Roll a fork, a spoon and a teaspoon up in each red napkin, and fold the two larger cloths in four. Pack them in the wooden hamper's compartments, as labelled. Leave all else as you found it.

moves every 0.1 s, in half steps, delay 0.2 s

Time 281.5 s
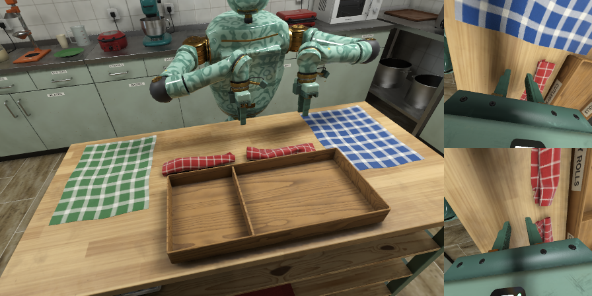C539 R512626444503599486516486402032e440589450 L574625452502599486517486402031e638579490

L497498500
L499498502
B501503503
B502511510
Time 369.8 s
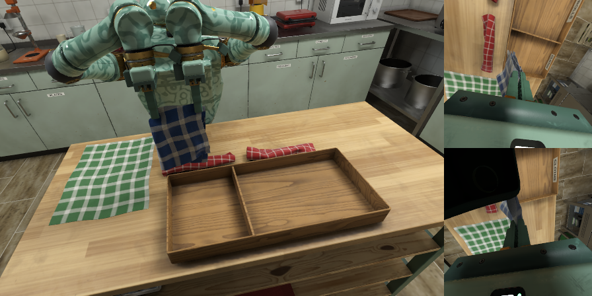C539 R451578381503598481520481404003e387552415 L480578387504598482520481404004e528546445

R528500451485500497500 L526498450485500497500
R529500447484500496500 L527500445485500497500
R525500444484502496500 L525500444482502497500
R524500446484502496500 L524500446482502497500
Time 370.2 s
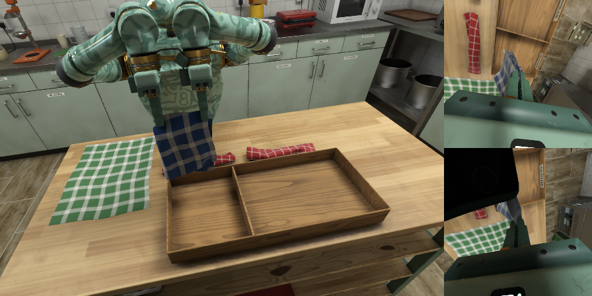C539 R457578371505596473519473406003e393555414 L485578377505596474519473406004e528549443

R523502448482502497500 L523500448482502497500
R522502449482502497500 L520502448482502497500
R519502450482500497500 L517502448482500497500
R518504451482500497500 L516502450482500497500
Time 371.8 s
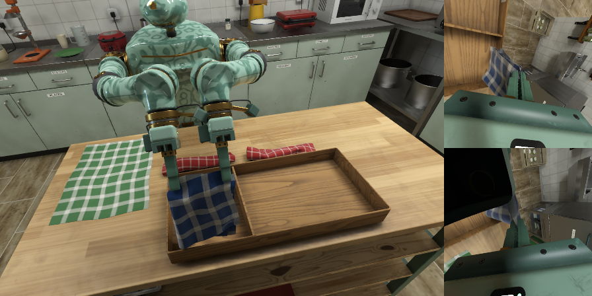C539 R469595333510580441514440421003e412569414 L497594338511580441514440421004e520567436

R499510502
R499502502501500498500 L499500502
hold
R500498503
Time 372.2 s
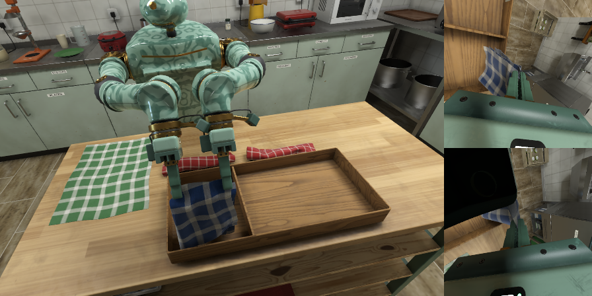C539 R469599333510581442514441421003e413572414 L497599338510581442514442420004e519570435

hold
L499498502
hold
hold
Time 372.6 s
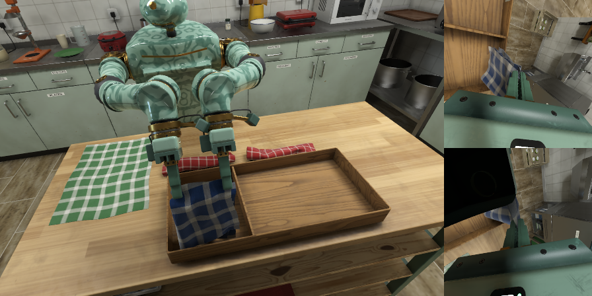C539 R469599333511581442514441420003e413572414 L497599338510581442514442420004e519570435

hold
hold
hold
hold
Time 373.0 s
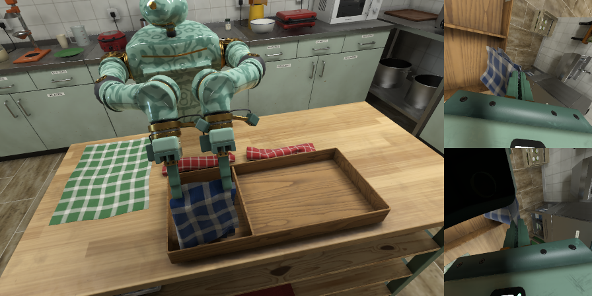C539 R469599333511581442514441420003e413572414 L497599338510581442514442420004e519570435

hold
R501498491 L501498491497500500500
R503500482497500500500 L503500482496500499500
R504504481494502501500 L504504481493500500500
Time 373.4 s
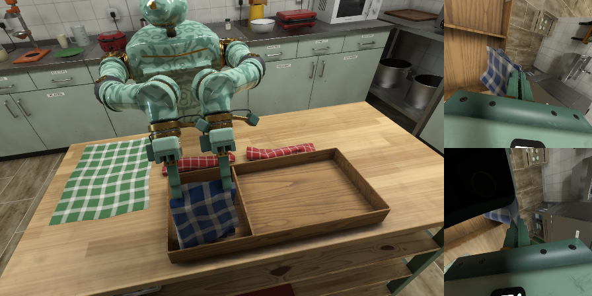C539 R469599333511581442514441420003e413572414 L497599338510581442514441420004e519570435

R503506482493502500500 L503506482493500500500
R501514496498500499500 L502516494498500499500
R497524510503500500500 L497524510503500500500
R494524523506500502500 L495524524506500502500
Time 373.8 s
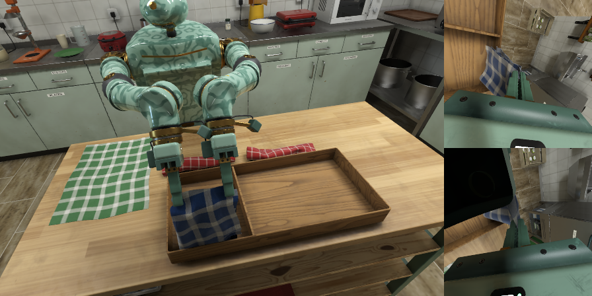C539 R470601329510579440514439422003e418571416 L498600334511579440514439422004e516570435

R493520530506500502500 L495520531508500503500e534504505
R494516535507500500500 L493516537506500502500
R491518536507500500500 L493516537507500500500
R493516534506500502500 L494518533507502500500
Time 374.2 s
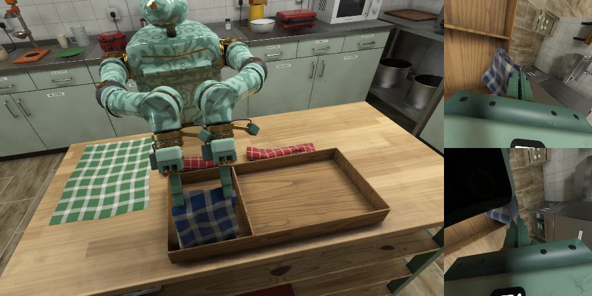C539 R469606334509582443514442420003e412576414 L497606339510581443515442420004e520573435

R494518533506500502500 L494518533
R495518531504500501500 L494520533504500501500
R493520530504500501500 L495520531
R492522529e476508495 L493520530504500501500
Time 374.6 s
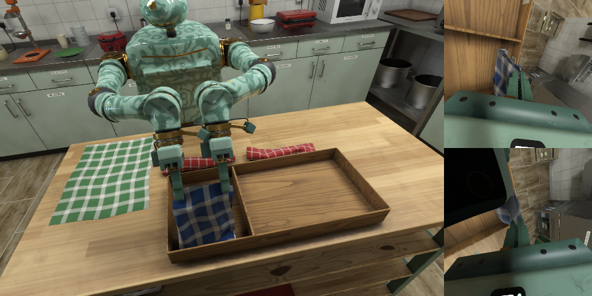C539 R467610341509584447514446417003e406580412 L496610346509583446514445418004e528574437

R495520528502500501500 L496520529
R495520531503500500500 L496520529
R495522531504500501500 L495522528503500500500
R493522527 L495522528504500501500
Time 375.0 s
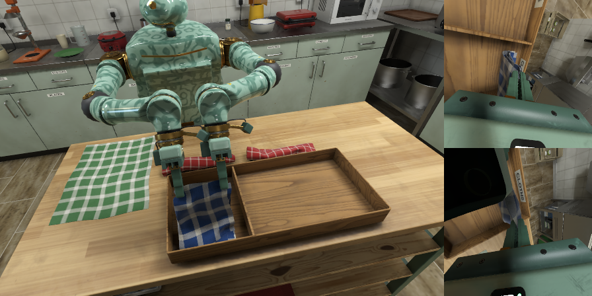C539 R466615347509585448515447416003e400582411 L495614352509585448515447417004e533576438

R496522526 L495522528
R496524526503500500500 L495522528502500501500
R494524525504500501500 L495524528503500500500
R494524525504500501500 L496524526504500501500
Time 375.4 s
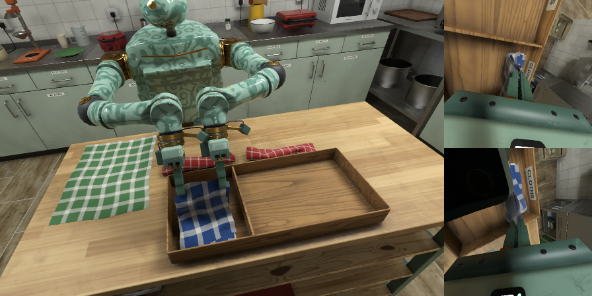C539 R465620353509586449514449415003e396586410 L494620358509586449515448416004e537578440

R495524528504500501500 L496524526506500502500
R495524528504500501500 L496524526
R494524525506500502500 L496526526504500501500
R495526524506500502500 L496526526507500500500
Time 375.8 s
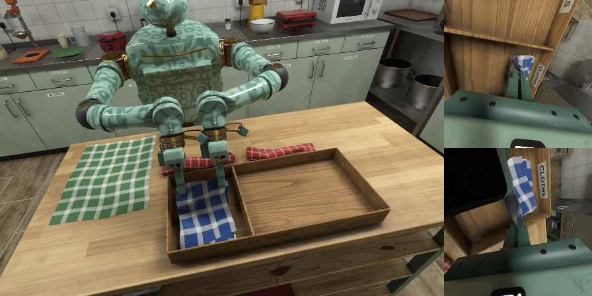C539 R464626359508587452515451414003e393589410 L492625363508587452515451414004e539581441

R495526524504500501500 L494526525507500500500
R495526524504500501500 L495526524504500501500
R495526524506500502500 L495526524504500501500
R495528524506500502500 L496528522506500502500
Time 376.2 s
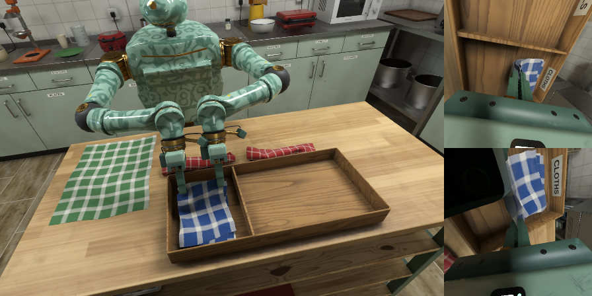C539 R463632364508589455515455412003e391592411 L491632369508589455515455412004e541583442

R496530522506500502500 L496528522507500500500
R496530519507500500500 L498530520507500500500
R496530519509500501500 L496530519509500501500
R497528518509500501500 L497528518509500501500
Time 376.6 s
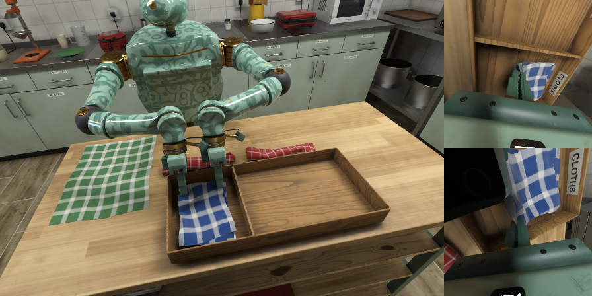C539 R462639368507591460516459410003e389595411 L490638373507591459516458410004e542586443

R498524516507500500500 L497524515509500501500
R498518513506500502500 L498520513
R499512509504500501500 L499514509504500501500
R499506504 L499506504
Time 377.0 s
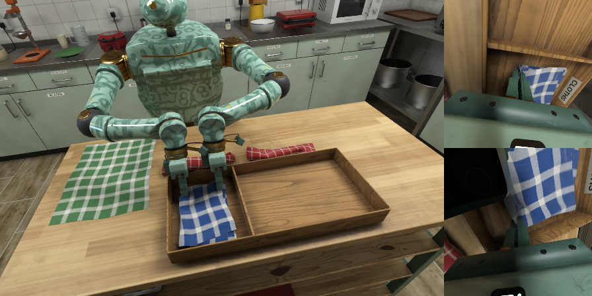C539 R461645372506594465516465408003e389598412 L490644377506593465516464408004e542589443

hold
hold
hold
R500498500500500500508 L502500501500500500510
R500498500500500500519 L502500501500500500519
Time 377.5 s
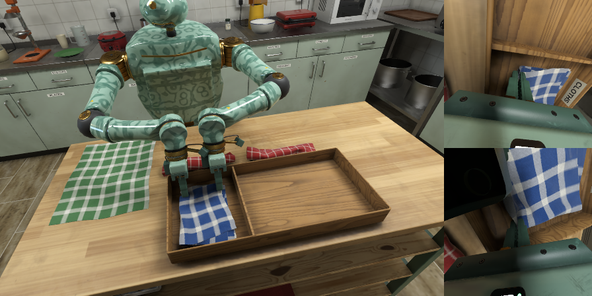C539 R461646372506594466516466407003e389599412 L490645377506594466516465408004e542590443

hold
hold
hold
hold
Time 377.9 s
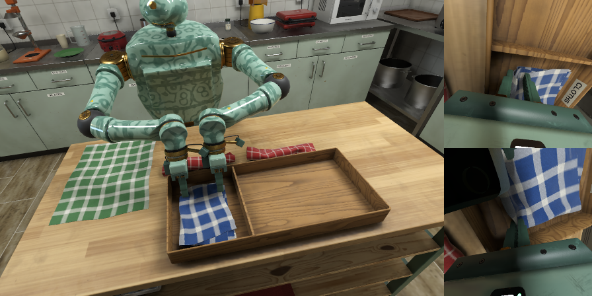C539 R461646372506594466516466407003e389599412 L490646377506594466516466408023e542590443

hold
hold
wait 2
R499494504503500500500 L499492504503500500500
R500488507507500500500 L497488508507500500500
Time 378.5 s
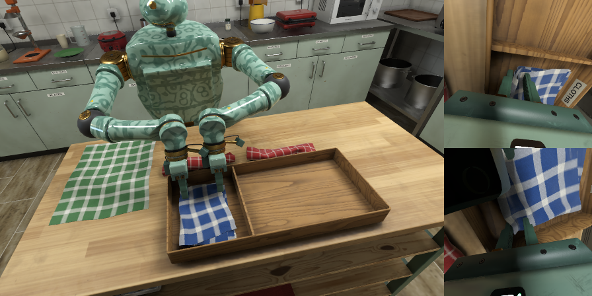C539 R461646372506594466516466407022e389599412 L490646377506594466516466408023e542590443

R499482512510500503500 L496484512512500501500
R497482518513498502500 L497482515513500502500
R495480521513500502500 L498480520513500502500
R494478523513500502503 L495478524513500502503
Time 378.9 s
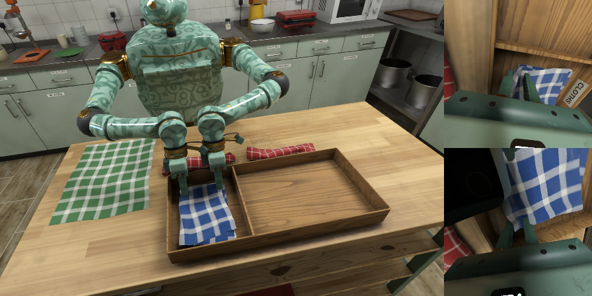C539 R461643374505596472517472406022e389597412 L489643379505596472517472406023e541588442

R496476519512500504500 L495476521513500502500
R498474513510500503500 L497472515512500501500
R499470509509500501500 L497470510509500501500
R499468509509500501504 L499470509509500501504
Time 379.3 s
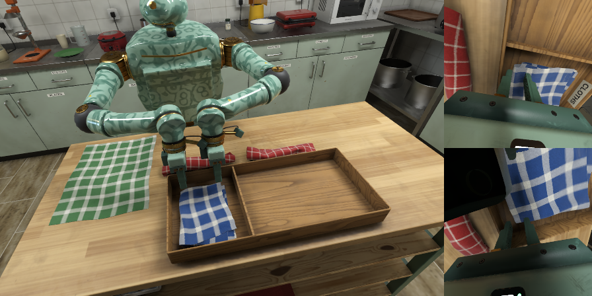C539 R460639378503598481517481403025e390593411 L489638383504598481517481403026e541584442

R499468509507500500500 L500470507507500500500
R500470507504500501503 L500470507504500501503
R498470506 L498468506
R498470506503500502504 L499468504503500500503
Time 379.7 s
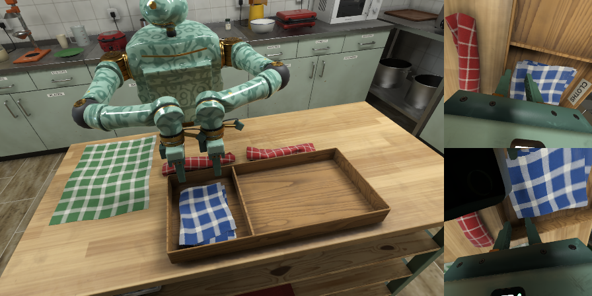C539 R460632380503599487517487402032e390588410 L488632385503599487517487402032e540580441

R498470506504500501500 L499470504504500501500
R499470504 L498472506504500501503
R499472504503500500500 L501472506
R499476504503500502504 L499474504503500500500
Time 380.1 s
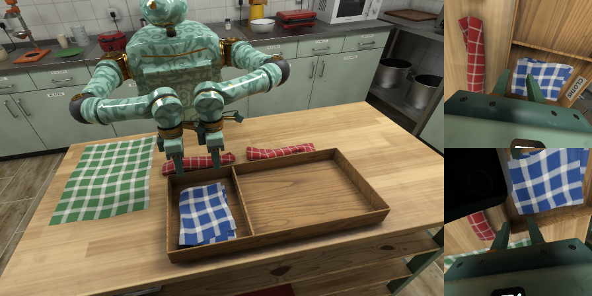C539 R460626381502599489517489402036e391583410 L488625386502599490517489402038e540575441

R499480504502500501500 L500480503
R500486503 L499486502502500501500
hold
R500496500
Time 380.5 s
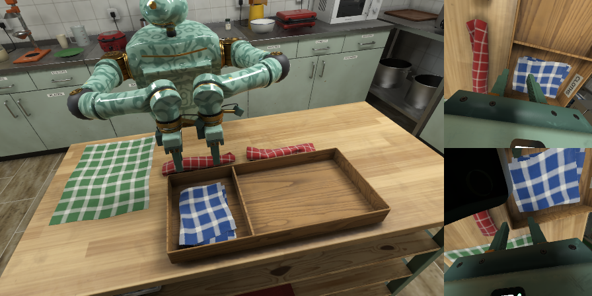C539 R459621382502600491517491402040e391579410 L488620387502600491517491402039e539572441

hold
hold
hold
B499496502
B496490506
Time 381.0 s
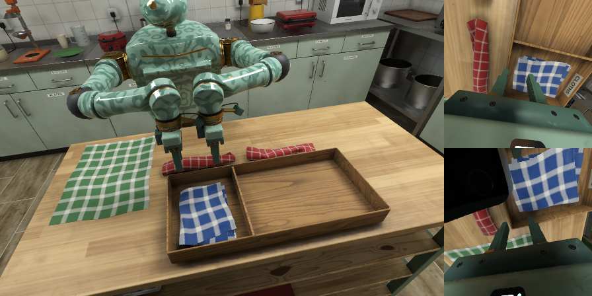C539 R459620381502600491517491402040e391579410 L488620387502600492517491402039e539571441

B493483511
L498496503 B491476515
B489469519
B488464522
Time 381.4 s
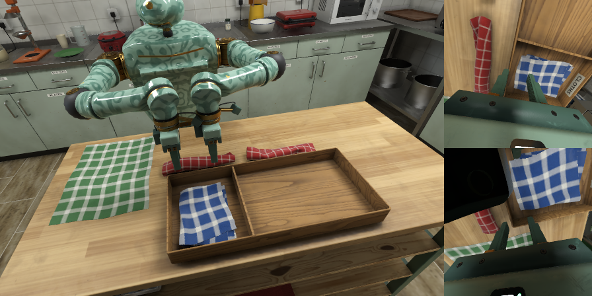C539 R457620383502600491519491402040e389579410 L486620389502600492519491402039e536571444

B486459525
B484454528
B483450530
B482448531
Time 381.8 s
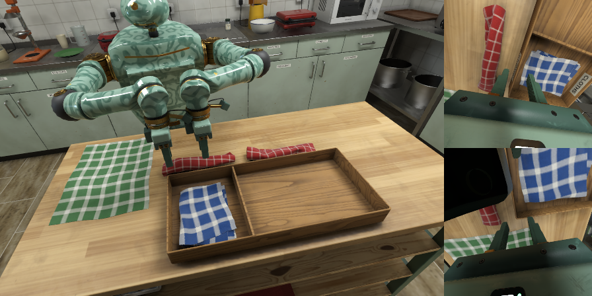C539 R450620386502600491526491404040e380579408 L478620394502600492526491404039e525571452

B482447532
B481446533
B481446534
B482447533
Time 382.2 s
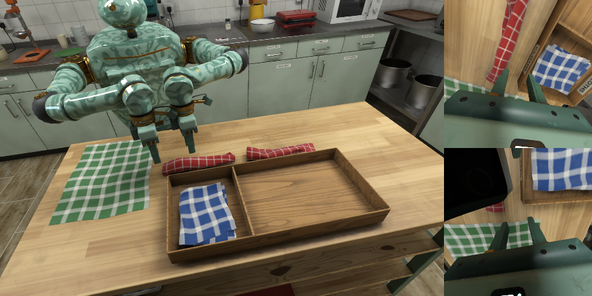C539 R439620390503600491536491407040e368579406 L466620401503600492536491407039e508571463

B483449531
B484452528
B485456526
B486461524
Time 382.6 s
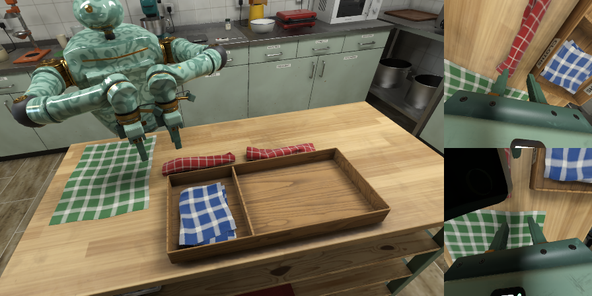C539 R428620393504600492545491411040e356579402 L454620407504600492545491411039e489571473

B488467521
B490473516
B493480512
B495487508
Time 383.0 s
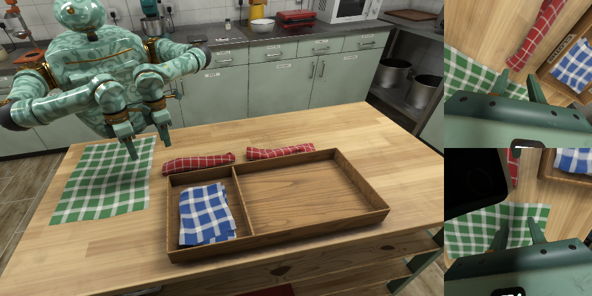C539 R420620395505600492551491414040e347579398 L444620410505600493551491414039e475571479

B498493504
hold
B500500501
B499499501
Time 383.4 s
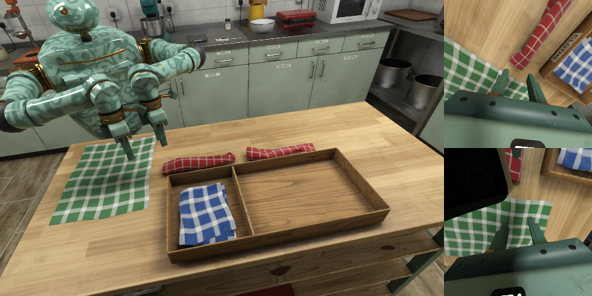C539 R417620395505600492552491415040e343579396 L442620411505600493552491415039e469571481

B499497502
B498496502
B498495503
B498495503
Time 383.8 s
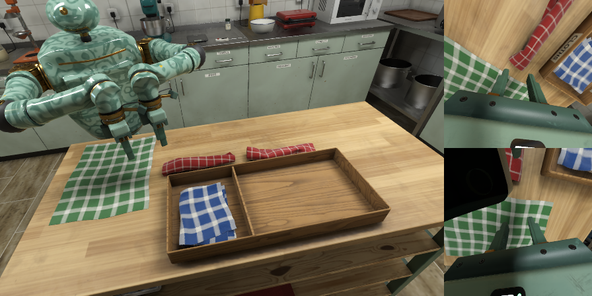C539 R417620395505600492553491416040e343579396 L441620411505600493553491416039e469571481

B498494504
B498494504
B498493504
B497492504
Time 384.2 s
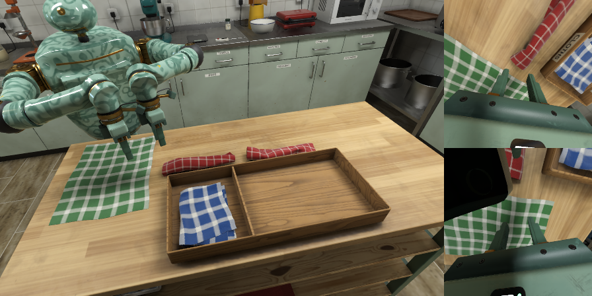C539 R416620395505600492554491416040e342579395 L440620411505600493554491416039e467571481

B497492505
B497491506
B496491506
R499500502 B496491506
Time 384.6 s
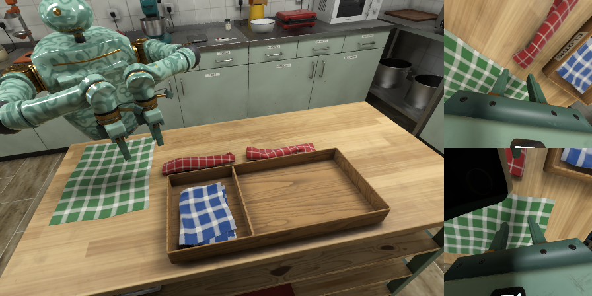C539 R414620395505600492555491417040e340579394 L438620412505600493555491417039e464571482

B496490506
B497490506
B497490506
B496490506
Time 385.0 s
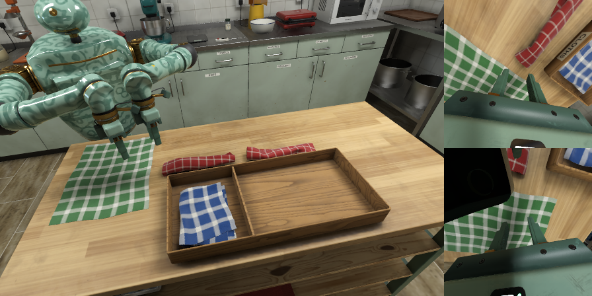C539 R412620396505600492556491418040e338579393 L436620413505600493556491418039e460571484

B496490506
B496490506
B497490506
B497491506
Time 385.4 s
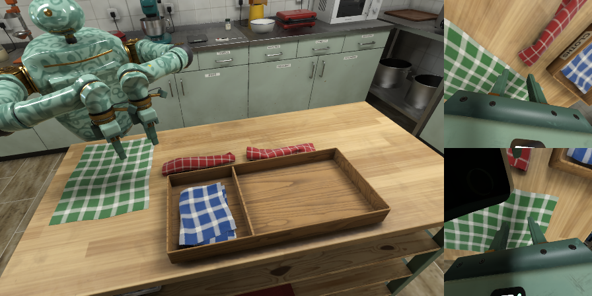C539 R409620396505600492558491419040e336579392 L433620413505600493558491419039e456571484

B497492505
B497492505
B497492505
B497492505
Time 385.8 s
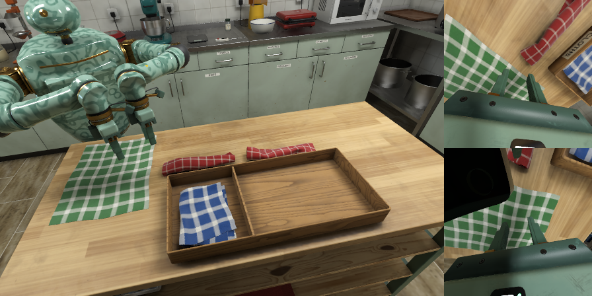C539 R408620396506600493559491420040e334579391 L431620413505600493559491420039e453571485

B497493504
B498494503
B498495503
B498495503
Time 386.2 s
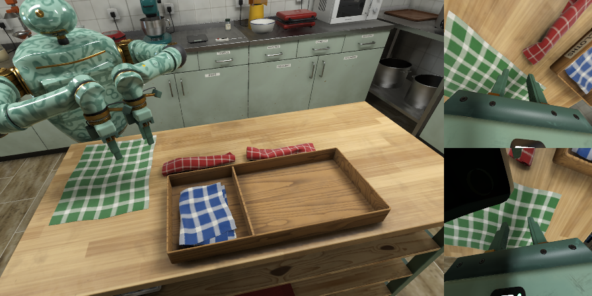C539 R406620396506600493560491421040e333579390 L429620414505600493560491421039e450571486

B498496503
B499497502
B499498501
hold
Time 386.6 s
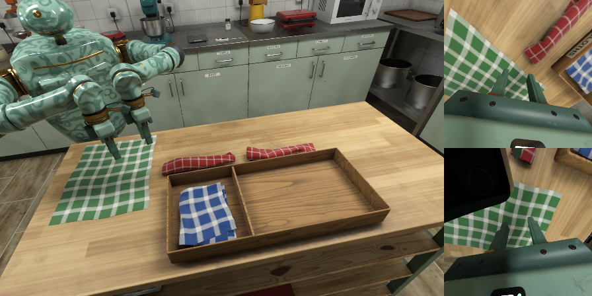C539 R405620396506600493561491421040e331579389 L428620414505600493561491421039e448571487

hold
hold
hold
hold
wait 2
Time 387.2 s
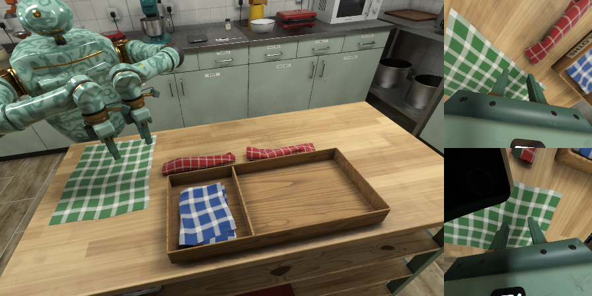C539 R405620396506600493561491421040e331579389 L427620414505600493561491421039e447571487

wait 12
R497498498500506500500 L497498508500506500500
R494498491500512500500 L494500515500512500503
R492500487500518500500 L489500522500518500500
R490502483501522498503 L487500528501522498500
R488500479503526500500 L485500531503526500500
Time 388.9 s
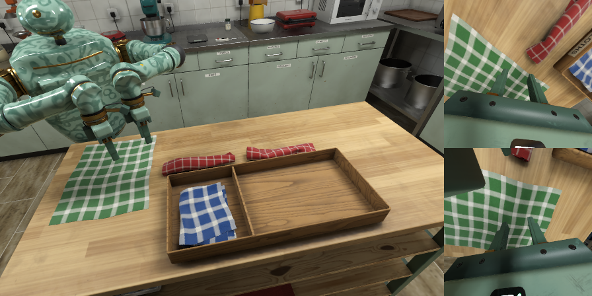C539 R404620395505600492556491418040e331578389 L427620416505600493556491418042e448571488

R486500478503530500500 L483502534502530501503
R488502479500532500500 L483502534502532501500
R488502479500532500500 L481502533501532498500
R488502479503530500500 L479502532501530498500
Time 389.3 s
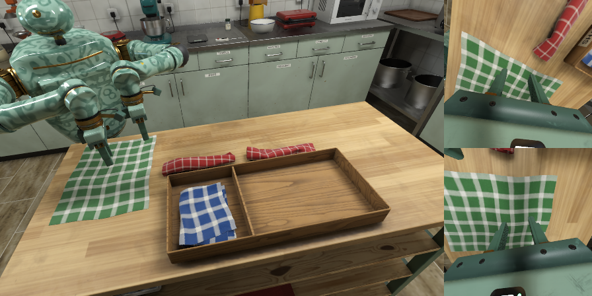C539 R402621390504600493538492408043e328577387 L423620423504600493538492408045e451573492

R488504479503530500503 L479504532503530500500
R491504479500530500500 L481504530503530500500
R491504479500530500500 L482504529502530501503
R490504480503532500500 L480504528502532501500
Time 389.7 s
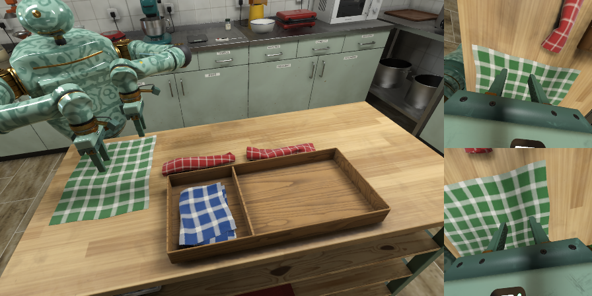C539 R399622385503600493515493401046e326576386 L419621430503600493515493401045e453574496

R491504481503532500503 L478504526501532498500
R493504483501530498500 L478506524501530498500
R493504483501530498500 L478506524503530500503
R496506482500530500500 L479506522503530500500
